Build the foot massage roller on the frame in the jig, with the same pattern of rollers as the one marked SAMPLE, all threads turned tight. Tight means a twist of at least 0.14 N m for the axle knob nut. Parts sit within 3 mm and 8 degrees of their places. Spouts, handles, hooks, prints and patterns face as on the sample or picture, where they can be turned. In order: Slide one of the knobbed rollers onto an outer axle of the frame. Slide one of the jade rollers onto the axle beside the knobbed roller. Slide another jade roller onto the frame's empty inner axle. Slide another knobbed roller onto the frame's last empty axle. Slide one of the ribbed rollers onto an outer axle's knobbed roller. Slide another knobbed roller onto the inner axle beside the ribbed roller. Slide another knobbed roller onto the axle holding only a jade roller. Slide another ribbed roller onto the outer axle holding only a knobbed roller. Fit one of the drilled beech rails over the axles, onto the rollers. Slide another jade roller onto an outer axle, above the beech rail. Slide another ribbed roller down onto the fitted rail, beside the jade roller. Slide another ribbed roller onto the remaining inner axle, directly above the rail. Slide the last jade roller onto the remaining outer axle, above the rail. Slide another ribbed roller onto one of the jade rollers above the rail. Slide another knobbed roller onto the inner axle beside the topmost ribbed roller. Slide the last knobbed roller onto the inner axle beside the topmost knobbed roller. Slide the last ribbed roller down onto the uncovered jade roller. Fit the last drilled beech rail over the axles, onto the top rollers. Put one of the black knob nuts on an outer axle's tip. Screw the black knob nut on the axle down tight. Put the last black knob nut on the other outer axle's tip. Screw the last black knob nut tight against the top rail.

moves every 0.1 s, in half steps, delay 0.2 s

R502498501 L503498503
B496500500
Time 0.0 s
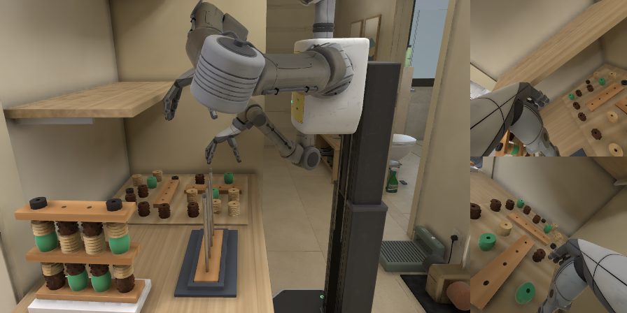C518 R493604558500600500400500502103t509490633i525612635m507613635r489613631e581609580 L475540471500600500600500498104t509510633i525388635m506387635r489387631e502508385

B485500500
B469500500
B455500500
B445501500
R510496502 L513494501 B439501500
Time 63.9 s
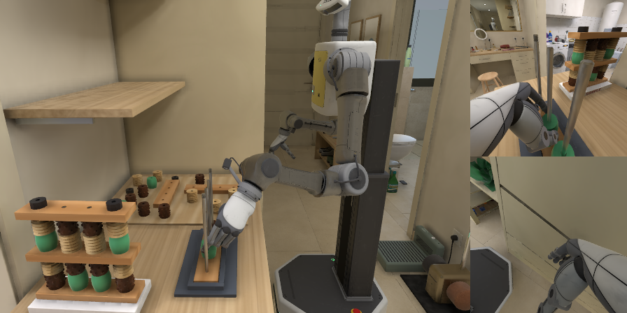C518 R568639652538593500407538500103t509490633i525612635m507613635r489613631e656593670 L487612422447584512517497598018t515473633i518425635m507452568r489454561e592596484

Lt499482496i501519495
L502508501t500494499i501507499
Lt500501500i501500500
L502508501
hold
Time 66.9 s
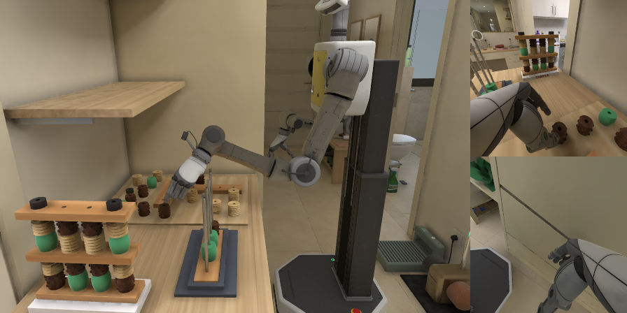C518 R568639652538593500407538500103t509490633i525612635m507613635r489613631e657593670 L452609483447584511516497599023t514477634i517422636m507453580r489457571e564599511

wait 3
L501498498
hold
L501498498
hold
hold
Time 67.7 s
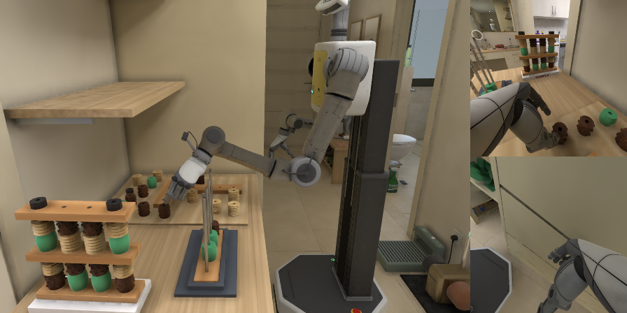C518 R568639652538593500407538500103t509490633i525612635m507613635r489613631e656593670 L451609483447584511516497599023t514477634i517422636m507453580r489457571e564599511

L495510502t500501500i500499500
L487524505500498500500t499504500i499496500
L481532507i500496500
L483532508
L484528506
L487522505
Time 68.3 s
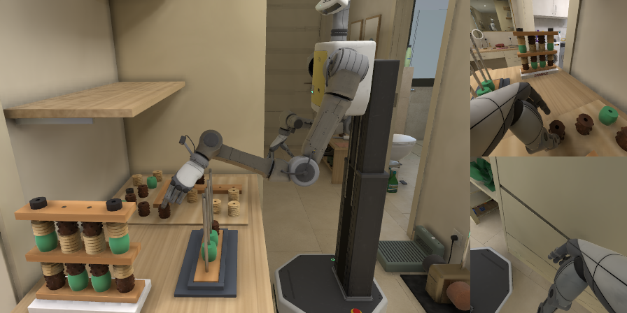C518 R568639652538593500407538500103t509490633i525612635m507613635r489613631e656593670 L448614484447584510515497599028t514480634i516418636m507453580r489457571e563598512

L495512502
hold
hold
L502498501
Lt501497500i500503500
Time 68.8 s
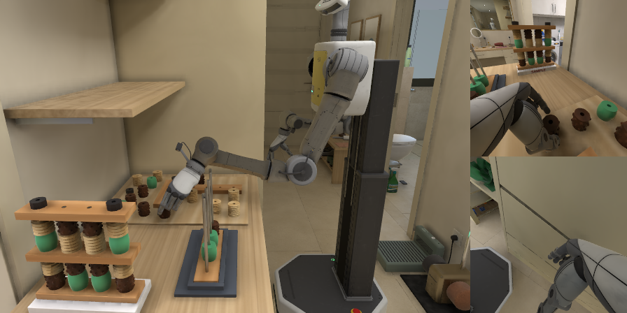C518 R568639652538593500407538500103t509490633i525612635m507613635r489613631e656593670 L446618484447584510515497599029t513480634i516417636m507453580r489457571e562598513

Lt501494500i500506500
Lt502491500i500509500
Lt502489500i500510500
Lt500496499i500506499
Lt501487497i502515496m500500498r500500497
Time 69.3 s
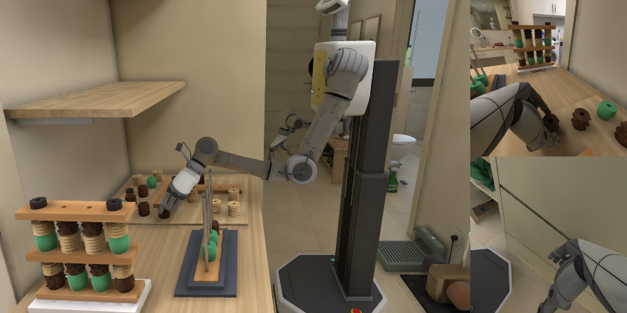C518 R568639652538593500407538500103t509490633i525612635m507613635r489613631e656593670 L446618485447584510515497599021t514475635i516423636m507453580r489457571e562598513

Lt502477493i504524492m500500496
Lt502474492i503525492r500500497
L502492501t503473492i503525492m500500497r500500497
L502470501t502477494i502522494m500500497r500500497
L503446499t501485497i501514497m500500497r500500497e487492490
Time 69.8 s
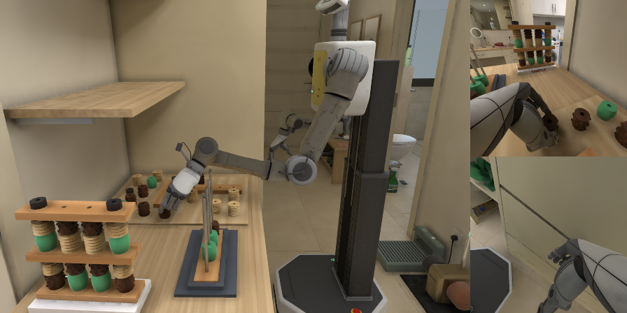C518 R568639652538593500407538500103t509490633i525612635m507613635r489613631e656593670 L446618484447584510515497599019t514474634i517426635m507453576r489457567e562598513

L503420493t501488497i501511497m500500497r500499497e482488483
L508406484500502500500t501488497i501512497m500500497r500499497
L518406462500504500500t501486497i502514497m500500497r500499497
L528416440500504500500t501484497i502515497m500500497
L533428423500506500500t501483496i502516496m500499497r500499498
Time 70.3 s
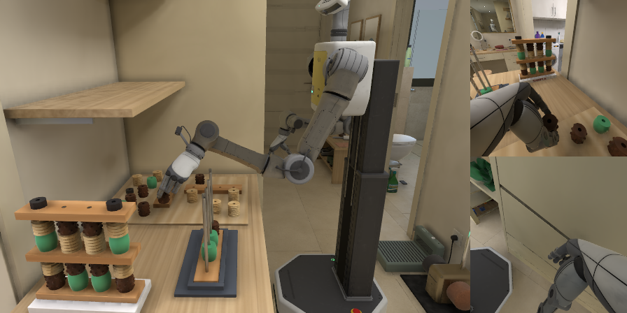C518 R568639652538593500407538500103t509490633i525612635m507613635r489613631e656593670 L447599481447584511516497599020t514475634i516425635m507453571r489455562e558595509

L537434416500506500500t501487497i501513497e505480436
L540440413500506500500t501488497i501512497r500498499e510480434
L543442412500506500500t500488497e512478435
L546444413500506500500t500487497e515478439
L550446415500506500500t500487497e519478440
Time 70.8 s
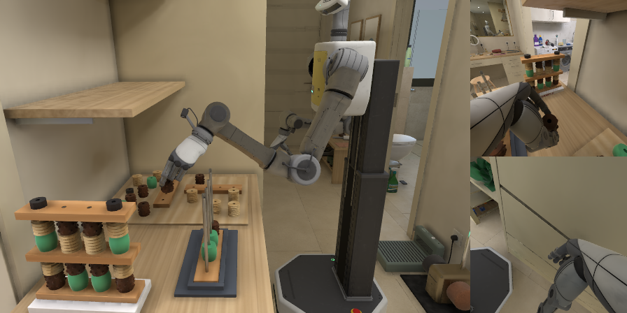C518 R568639652538593500407538500103t509490633i525612635m507613635r489613631e656593670 L457583459447584514521497598020t514475634i516425635m507452568r489453560e560591494

L555450415500506500500t500487497e523478440
L556454416500504500500t500487497e527478442
L558454417500504500500t500487497
L559456415498506499500t500487497
L560456418498506499500t500487498
